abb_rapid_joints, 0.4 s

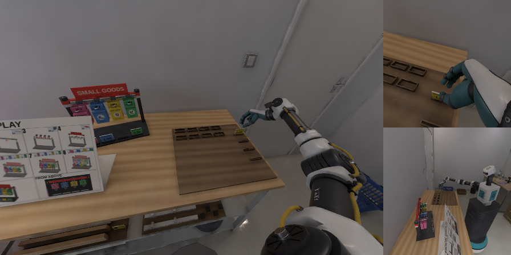R joints 25 75 62 101 -60 -3, 482 -655 97, 25 45 -86, 93 -36 8, 15, tips 15 32 124, 24 62 125, 6 62 125, -10 40 66, -22 39 60. Torso joints 250. Base. Head -31 33. Camera 126 -53 539, 66 -43 -62, -51 -86 6
MoveAbsJ [25.0,75.3,62.4,101.2,-60.3,-2.7], vmax, fine, tool0;
g_MoveTo 15.1;
Set_thumb [15.2,31.8,124.1];
Set_index [23.6,62.0,125.4];
Set_middle [6.1,61.8,124.7];
Set_ring [-9.8,40.4,66.1];
Set_little [-21.5,38.8,59.6];
Set_torso [250.4];
Set_base [0.0,0.0,0.0];
Set_head [-30.8,32.5];

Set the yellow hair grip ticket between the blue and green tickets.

MoveAbsJ [24.3,74.7,62.3,100.7,-59.6,-3.2], vmax, fine, tool0;
g_MoveTo 15.5;
Set_thumb [15.2,31.4,124.2];
Set_index [23.6,62.8,125.5];
Set_middle [6.2,62.2,124.8];
Set_ring [-9.8,40.2,65.3];
Set_little [-21.3,38.7,59.6];
